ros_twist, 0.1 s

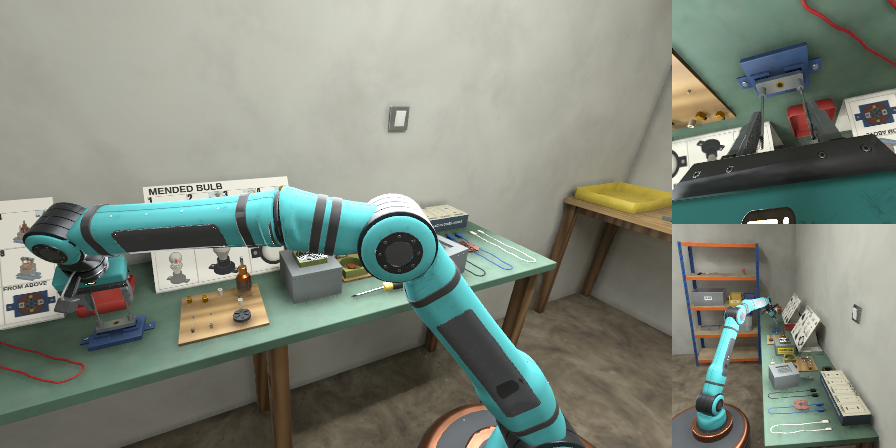R 807 604 92, 40 -15 -90, 36 93 0, 62. Camera 63 644 521, 66 -65 -39, -69 -72 2

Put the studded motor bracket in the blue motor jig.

twist: {linear: {x: 0.000, y: 0.000, z: -0.010}, angular: {x: 0.00, y: 0.00, z: 0.00}}
gripper: {position: 0.052}
